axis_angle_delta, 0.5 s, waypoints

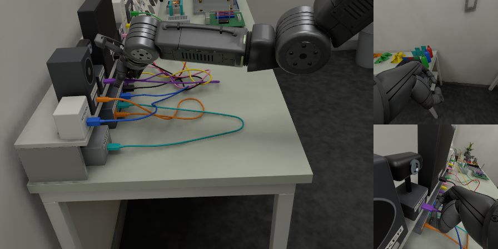R 470 -668 896, 44 -22 -87, -45 -89 0, 0, tips 14 30 91, 16 46 91, 5 37 55, -8 33 49, -18 33 45. L 418 304 1043, 4 -50 -87, -100 -9 0, 4, tips 15 -27 91, 15 -51 92, 6 -36 62, -8 -34 56, -18 -33 50. Base. Camera 630 118 1317, -32 -75 -58, -90 43 -6

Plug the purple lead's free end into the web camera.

right position: 0.9 -0.2 0.1; rotation: -0.48 -0.71 0.51 0.2; thumb: 0.0 0.4 -0.3; index: 0.0 -0.2 0.0; middle: 0.0 0.0 0.1; ring: 0.0 0.2 0.1; little: 0.0 0.2 0.0
left position: 0.1 0.0 -0.1; rotation: -0.28 0.96 -0.02 0.1
base: 0.0 0.0 0.0
